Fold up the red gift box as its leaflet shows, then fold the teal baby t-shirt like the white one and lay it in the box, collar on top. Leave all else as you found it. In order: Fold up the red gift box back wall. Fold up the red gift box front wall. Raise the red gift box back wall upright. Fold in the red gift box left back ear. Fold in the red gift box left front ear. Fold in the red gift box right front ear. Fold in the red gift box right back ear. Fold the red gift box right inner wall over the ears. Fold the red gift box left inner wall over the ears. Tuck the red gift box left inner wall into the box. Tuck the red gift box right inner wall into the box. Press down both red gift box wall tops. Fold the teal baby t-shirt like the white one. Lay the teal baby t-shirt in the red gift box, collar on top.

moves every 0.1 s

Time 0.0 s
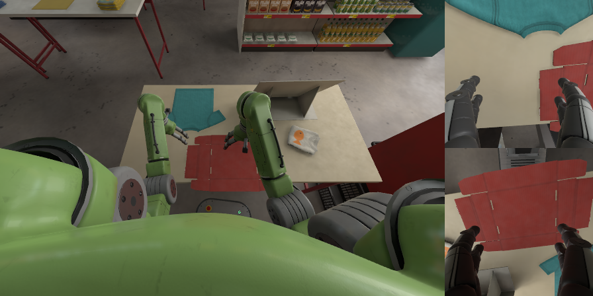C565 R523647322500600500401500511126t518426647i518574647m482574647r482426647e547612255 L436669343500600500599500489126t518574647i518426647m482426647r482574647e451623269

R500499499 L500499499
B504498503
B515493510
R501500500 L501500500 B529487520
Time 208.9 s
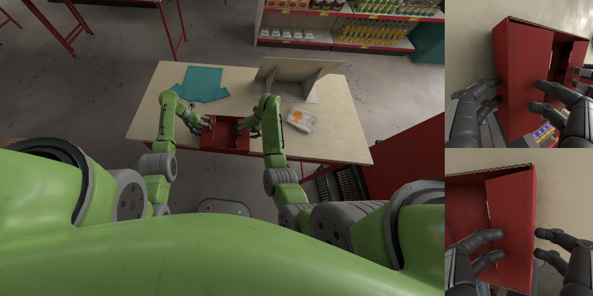C565 R533678356475597502596525492046t518469631i518531631m482531631r482469630e551630278 L478676360551586496586449493053t519532635i518462646m482463646r482522629e451614286

L503506499501500519500i500502500m500502500r500499500e512503496
Re500500501 L503507499502500519500t500498499i500502500m500502500r500502500e511504497
L503507499502500517500t500498499i500503500m500504500r500502500
L502507499501500515500t500497499i500505500m500505500r500501500
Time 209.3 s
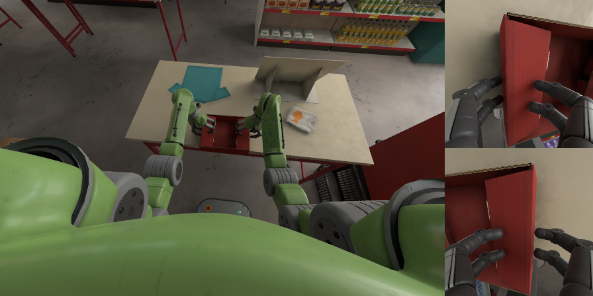C565 R533678356475597502596525492047t518469631i518531631m482531631r482469630e551630278 L478678360528596498596472492049t519530633i518465646m482466646r482524629e455615284

L501505499501500510500t500498499i500506499m500505499r500499499
Lt500498499m500504499r500495499
Lt500501500i500497500m500498500r500497500
R500499499500500500500 L500499499
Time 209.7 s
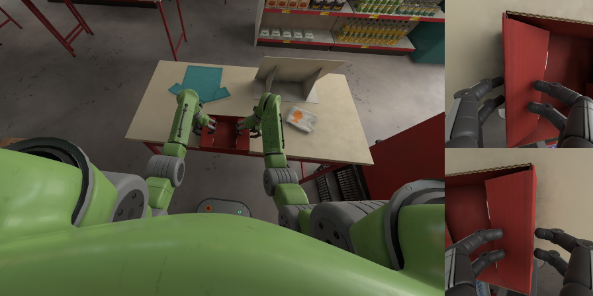C565 R533678356475597502596525492047t518469631i518531631m482531631r482469630e551630278 L478679360521598499597479492047t519529633i518467646m482467646r482522628e457615284

Li500497500
Li500499500
Lt500499499i500501500m500501500r500503501
Li500503500m500502500r500502501
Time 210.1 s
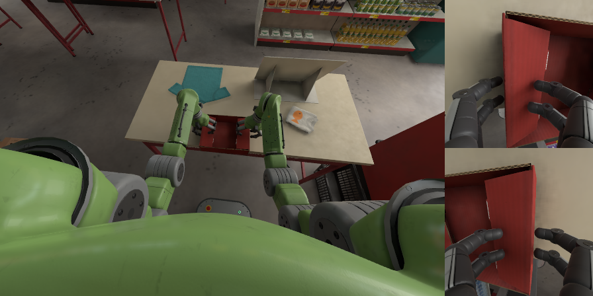C565 R533678356475597502596525492047t518469632i518531631m482531631r482469630e551630278 L478679360521598499597479492048t519529632i518465646m482466646r482522628e457615284

Lt500498498i500504499m500504499r500501500
R499501499500500498500 Lt500498499i500505499m500504499
R499501499500500495500 Lt500498499i500505499m500505499r500495499
R499502499499500494500 Lt500498499i500506499m500506499r500492498
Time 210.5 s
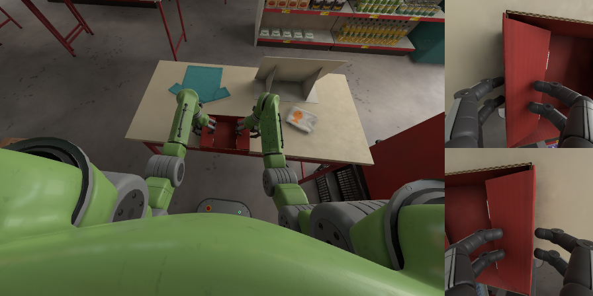C565 R533678356479598502597521492047t518469632i518531631m482531631r482469630e550629278 L478679360521598499597478492044t519528631i518468646m482468645r482522628e457615284

R499502499499500494500 Lt500497499i500507499m500507499r500491498
R499503499499500493500 Lm500507498
R499503499500500493500 Lt500505501i500497489m500497489r500513504
R499503499500500494500 Li500497482m500498481r500516504
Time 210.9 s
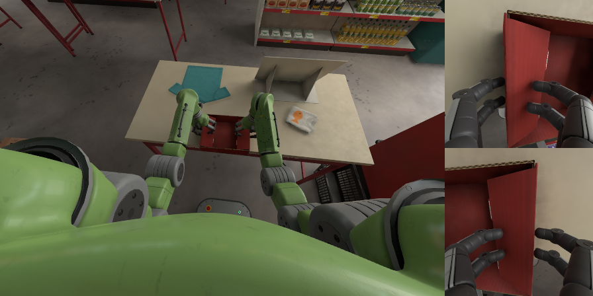C565 R533679356487599501599513492047t518469632i518531631m482531631r482469630e548629279 L478679360522598498597478492043t519528631i518470640m482470639r482523628e457615284

Lt500504500i500496481m500497481r500518504
Lt500501500i500499491m500499492r500513503
R500500499 L500499499i500501500m500500501r500502500
Li500501504m500501504r500496499
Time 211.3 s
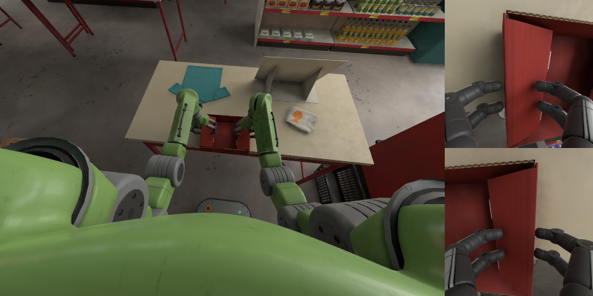C565 R532679356489599501599511492047t518469632i518531631m482531631r482469630e548629279 L478679360522598499597478492047t519531631i518468628m482468628r482536631e457615284

Lt500501500m500501503r500494499
hold
hold
hold
R501501499500500499500 Lr500498500
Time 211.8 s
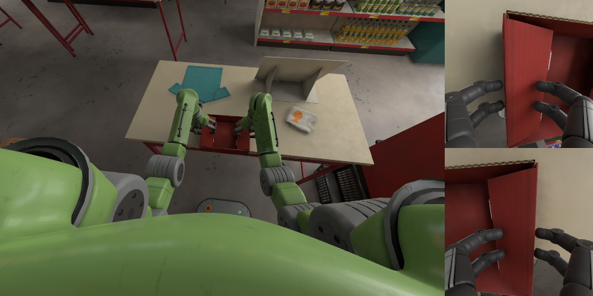C565 R532679356489599501599511492047t518469632i518531631m482531631r482469630e548629279 L478678360522598499597478492047t519531630i518468630m482469630r482532631e457615284

R501503499500500498500
R500505499500500497500
R500505499499500497500 Lr500498500
R500505499499500497500 Lt500499500
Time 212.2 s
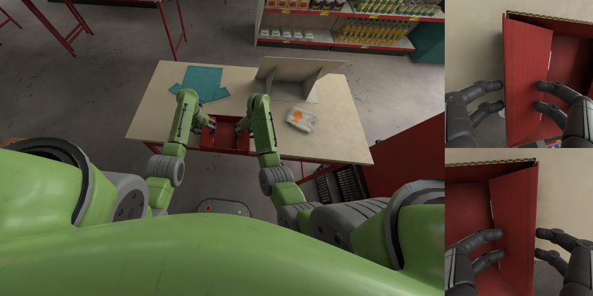C565 R533680356493600501599507492046t518469631i518531631m482531631r482469630e547629279 L478678360522598499597478492047t519532630i518468630m482469630r482532631e457615284

R500505499499500496500 Lr500498500
R500506499500500496500
R501506498500499497500 Lr500498500
R501506498499499497500
